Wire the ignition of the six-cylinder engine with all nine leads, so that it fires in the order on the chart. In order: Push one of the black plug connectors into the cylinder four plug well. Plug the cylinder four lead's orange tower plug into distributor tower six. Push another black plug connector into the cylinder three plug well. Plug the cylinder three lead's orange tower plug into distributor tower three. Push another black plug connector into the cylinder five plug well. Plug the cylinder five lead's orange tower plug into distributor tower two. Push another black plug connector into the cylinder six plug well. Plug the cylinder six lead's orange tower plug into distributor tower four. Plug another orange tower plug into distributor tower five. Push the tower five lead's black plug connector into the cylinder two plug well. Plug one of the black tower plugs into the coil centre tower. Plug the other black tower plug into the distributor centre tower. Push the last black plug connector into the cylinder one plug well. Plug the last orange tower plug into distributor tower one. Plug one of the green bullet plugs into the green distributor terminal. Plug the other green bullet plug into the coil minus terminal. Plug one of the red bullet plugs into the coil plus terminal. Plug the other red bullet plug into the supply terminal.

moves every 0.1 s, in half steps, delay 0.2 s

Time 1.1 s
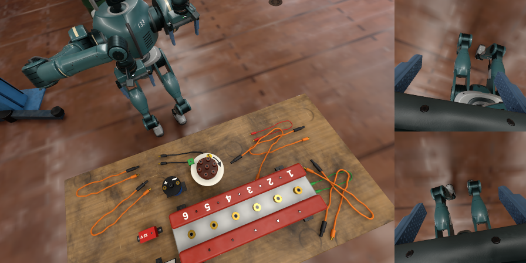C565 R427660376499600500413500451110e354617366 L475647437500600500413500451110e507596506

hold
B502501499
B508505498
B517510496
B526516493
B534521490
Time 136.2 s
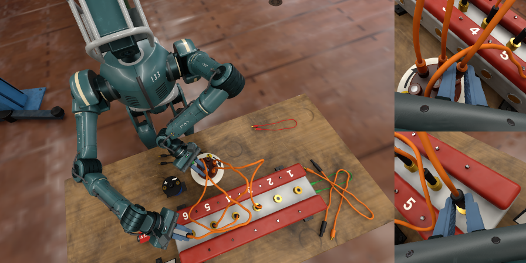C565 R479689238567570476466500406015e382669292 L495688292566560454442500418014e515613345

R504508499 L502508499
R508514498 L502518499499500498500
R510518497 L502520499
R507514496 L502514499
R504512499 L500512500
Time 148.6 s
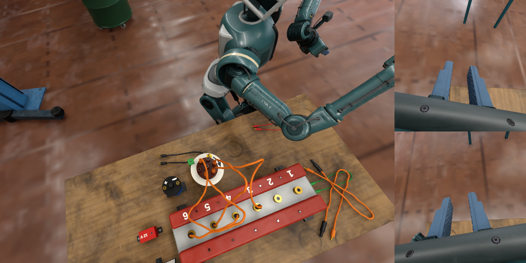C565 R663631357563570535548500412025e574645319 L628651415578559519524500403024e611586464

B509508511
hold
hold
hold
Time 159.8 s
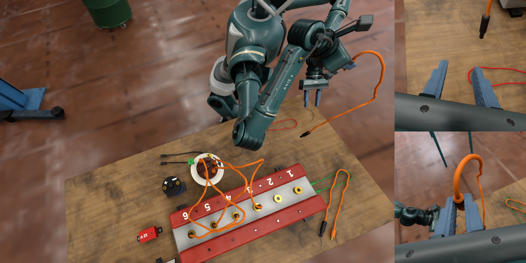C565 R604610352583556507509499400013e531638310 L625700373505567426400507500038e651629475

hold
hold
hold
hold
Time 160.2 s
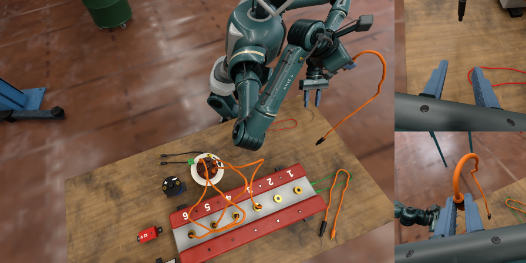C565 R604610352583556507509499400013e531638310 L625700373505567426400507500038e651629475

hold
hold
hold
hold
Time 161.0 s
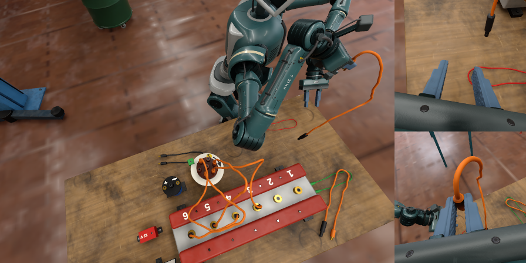C565 R604610352583556507509500400013e531638310 L625700373505567426400507500038e651629475

hold
hold
hold
hold
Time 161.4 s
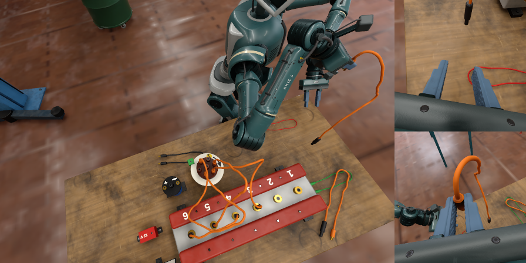C565 R604610352583556507509500400013e531638310 L625700373505567426400507500038e651629475

hold
hold
hold
hold
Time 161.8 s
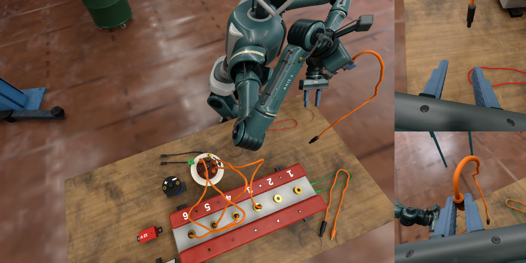C565 R604610352583556507509499400013e531638310 L625700373505567426400507500038e651629475

hold
hold
hold
hold
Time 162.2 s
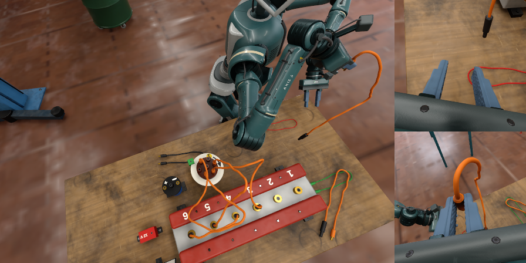C565 R604610352583556507509500400013e531638310 L625700373505567426400507500038e651629475

hold
hold
hold
hold
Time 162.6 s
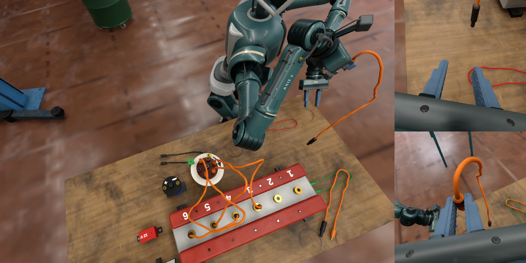C565 R604610352583556507509500400013e531638310 L625700373505567426400507500038e651629475

hold
hold
hold
hold
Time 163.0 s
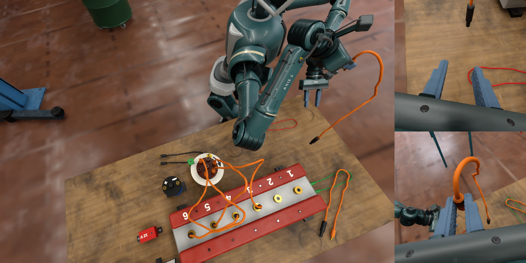C565 R604610352583556507509499400013e531638310 L625700373505567426400507500038e651629475

hold
hold
hold
hold
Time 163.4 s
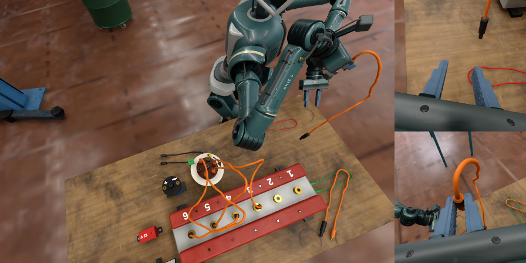C565 R604610352583556507509499400013e531638310 L625700373505567426400507500038e651629475

hold
hold
hold
hold
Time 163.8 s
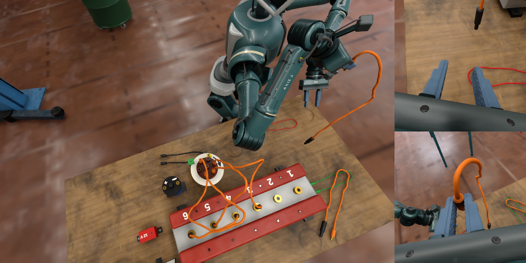C565 R604610352583556507509499400013e531638310 L625700373505567426400507500038e651629475

hold
hold
hold
hold
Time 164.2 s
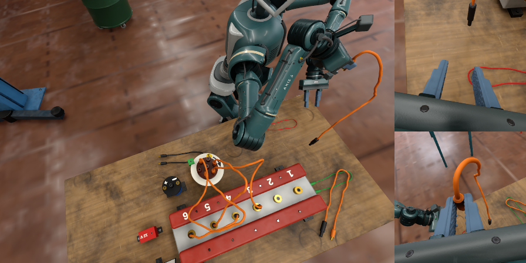C565 R604610352583556507509499400013e531638310 L625700373505567426400507500038e651629475

hold
hold
hold
hold
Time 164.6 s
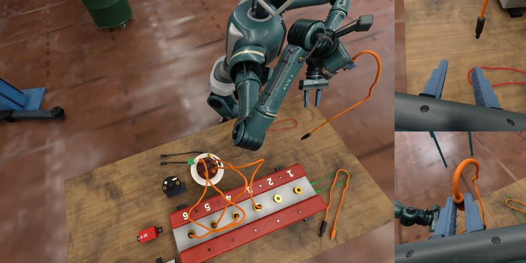C565 R604610352583556507509499400013e531638310 L625700373505567426400507500038e651629475

hold
hold
hold
hold
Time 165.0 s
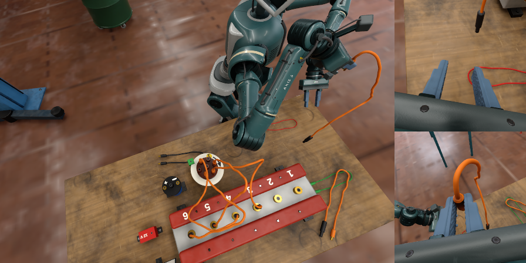C565 R604610352583556507509499400013e531638310 L625700373505567426400507500038e651629475

hold
hold
hold
hold
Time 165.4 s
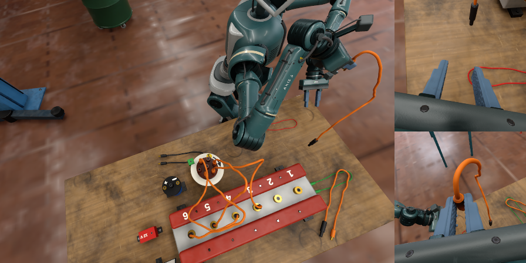C565 R604610352583556507509499400013e531638310 L625700373505567426400507500038e651629475

hold
hold
hold
hold
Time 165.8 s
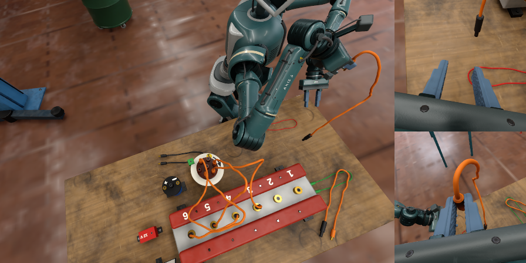C565 R604610352583556507509499400013e531638310 L625700373505567426400507500038e651629475

hold
hold
hold
hold
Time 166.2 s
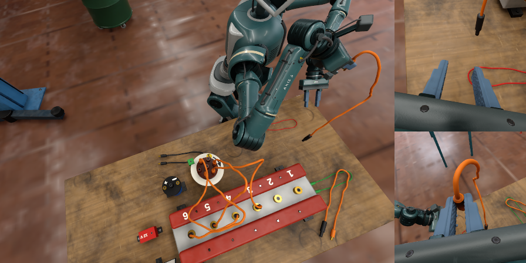C565 R604610352583556507509499400013e531638310 L625700373505567426400507500038e651629475

hold
hold
hold
hold
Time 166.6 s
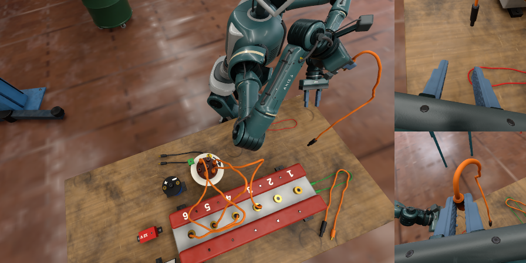C565 R604610352583556507509499400013e531638310 L625700373505567426400507500038e651629475

hold
hold
hold
hold
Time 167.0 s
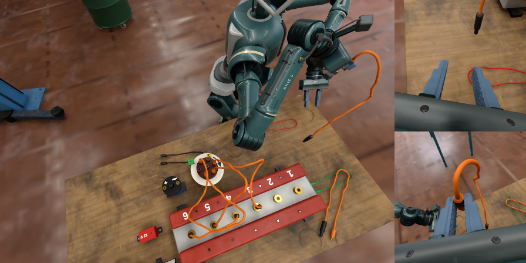C565 R604610352583556507509499400013e531638310 L625700373505567426400507500038e651629475

hold
hold
hold
hold
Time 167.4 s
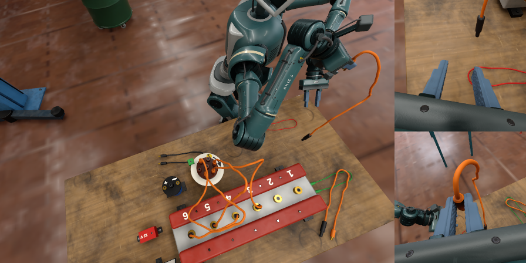C565 R604610352583556507509499400013e531638310 L625700373505567426400507500038e651629475

hold
hold
hold
hold
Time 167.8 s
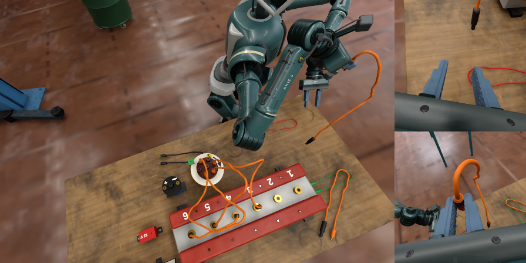C565 R604610352583556507509499400013e531638310 L625700373505567426400507500038e651629475

hold
hold
hold
hold
